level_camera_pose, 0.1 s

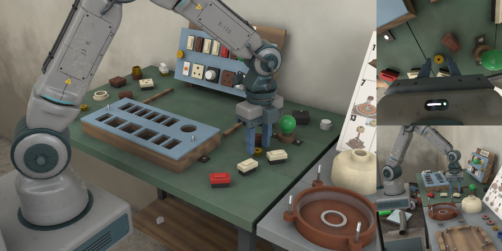R 149 536 897, 0 100 0, 81 0 59, 41. Camera 565, -2 47 88, 100 4 0
R537634474500600500581500559041

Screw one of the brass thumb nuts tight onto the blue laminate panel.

R537637474
